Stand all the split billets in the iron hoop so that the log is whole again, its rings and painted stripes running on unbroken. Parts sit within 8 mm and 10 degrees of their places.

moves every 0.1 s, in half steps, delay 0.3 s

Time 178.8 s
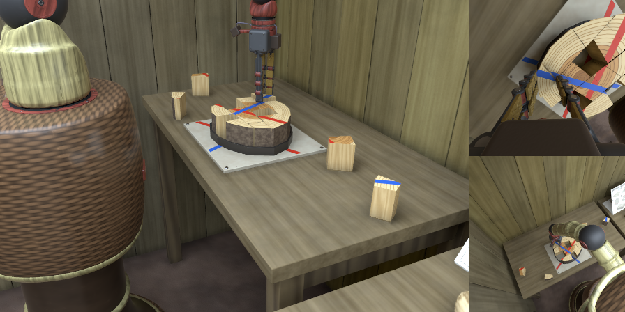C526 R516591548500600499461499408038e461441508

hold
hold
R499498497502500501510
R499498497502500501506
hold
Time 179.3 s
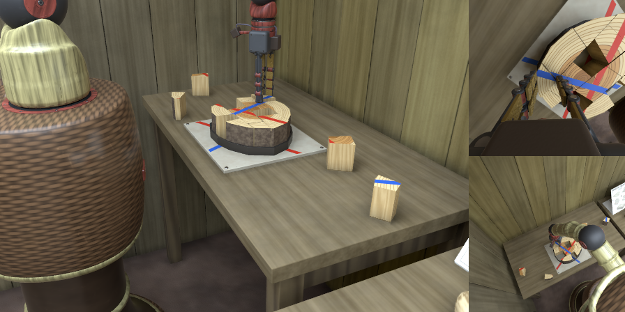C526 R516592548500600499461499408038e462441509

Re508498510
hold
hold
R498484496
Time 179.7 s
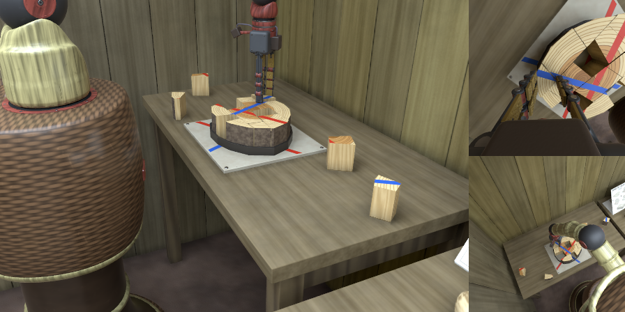C526 R517592548499600499461499408039e462442508

R499462494
R510452473
R525464437500502500500
R538482410500506500507
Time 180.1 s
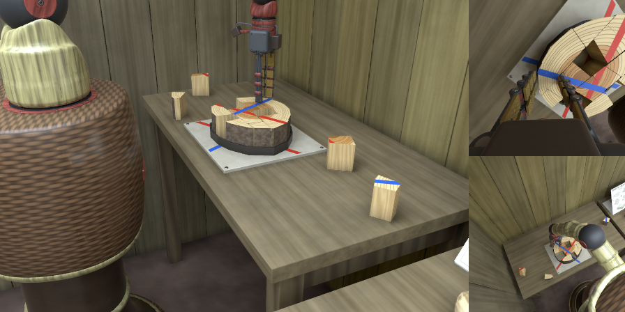C526 R517590548499600499461499408045e462441508

R546492398500508500500
R545498396498510499500
R544498397498512499500
R544496397498514499500
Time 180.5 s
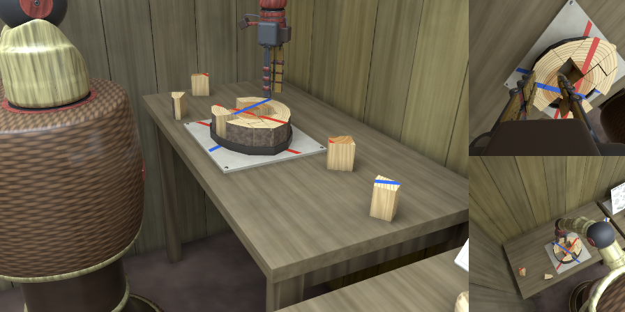C526 R523584534500600500459500409045e462436500

R547496397498514499500
R547498397498514499500
R546498398498512499500
R544498397498512499500
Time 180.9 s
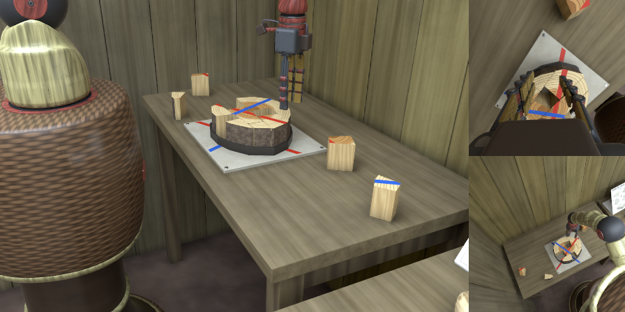C526 R532584512500600500451500413052e467435489

R544498397498514499500
R546498398500514500500
R546498398500514500500
R545498396498514499500
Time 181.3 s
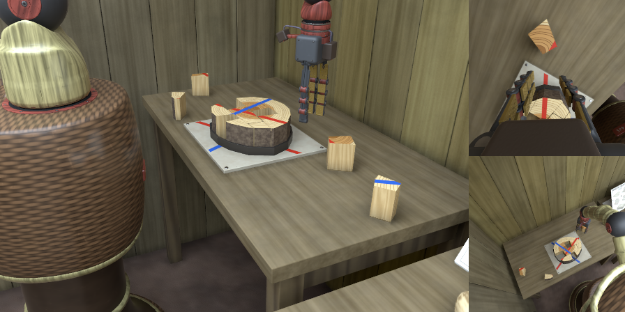C526 R542584490499600500443500418052e472437478

R544500397498512499500
R546498398498512499500
R546498398498512499500
R543498399498512499500
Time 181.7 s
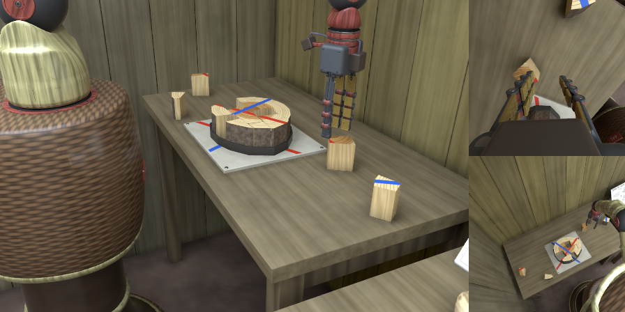C526 R552585468499600501434500425052e477440467

R541500402498510499500
R540500411498508499500
R534502424
R523508443
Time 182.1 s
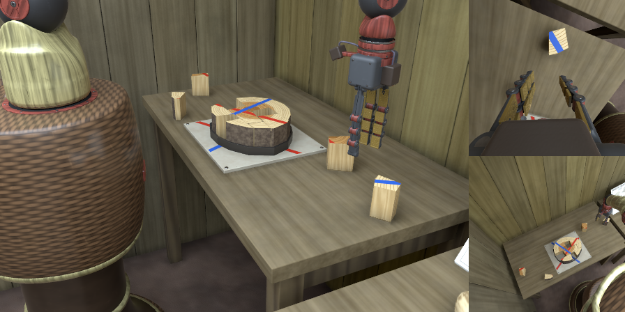C526 R561585447499600501428500431052e482445456

R515516467
R506516487
R499506497
hold
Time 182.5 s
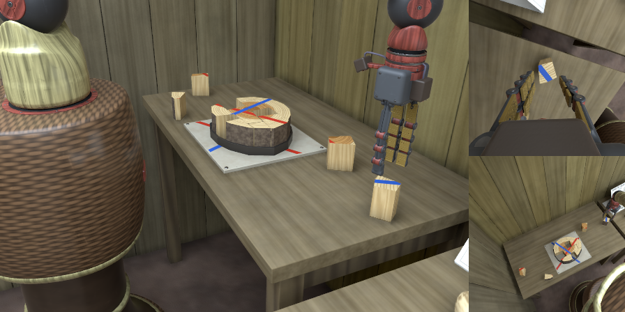C526 R568587431499600501426500433052e487451447

hold
hold
hold
hold
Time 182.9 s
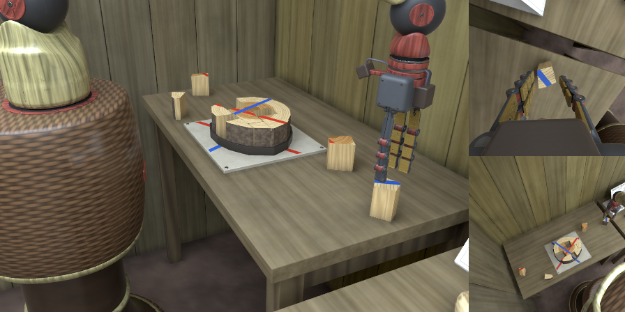C526 R568589430499600500426500432052e488453446

R498496506
hold
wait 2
R497514501
R497530501498500499500
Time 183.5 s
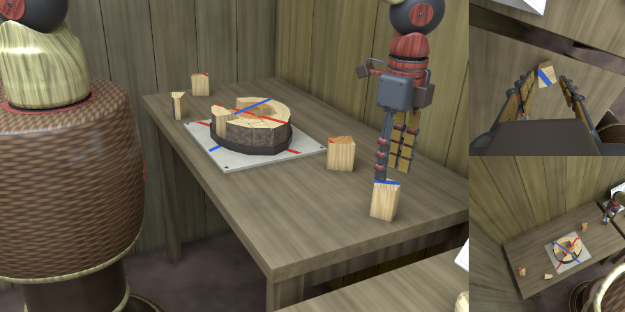C526 R568589431499600500426500433052e488453447

R497534501
R499524502
R497512501
hold
